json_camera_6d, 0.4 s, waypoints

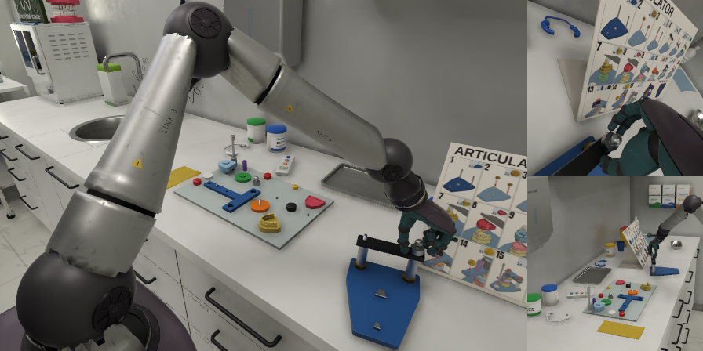R 316 147 651, -2 88 47, 100 -3 9, 35, tips 15 22 125, 24 72 125, 6 72 125, -10 41 64, -21 39 58. Base. Camera 549, -1 -88 -48
{"arm": {"position": [0.316, 0.147, 0.651], "rotation": [-0.098, -0.470, 0.877, 0.995, -0.033, 0.094], "gripper": 0.035, "thumb": [0.015, 0.022, 0.125], "index": [0.024, 0.072, 0.125], "middle": [0.006, 0.072, 0.125], "ring": [-0.010, 0.041, 0.064], "little": [-0.021, 0.039, 0.058]}, "base": [0.000, 0.000, 0.000]}

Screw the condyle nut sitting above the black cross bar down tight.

{"arm": {"position": [0.318, 0.143, 0.650], "rotation": [-0.787, -0.291, 0.543, 0.616, -0.380, 0.690], "gripper": 0.035, "thumb": [0.015, 0.022, 0.125], "index": [0.024, 0.072, 0.125], "middle": [0.006, 0.072, 0.125], "ring": [-0.010, 0.040, 0.066], "little": [-0.021, 0.039, 0.059]}, "base": [0.000, 0.000, 0.000]}
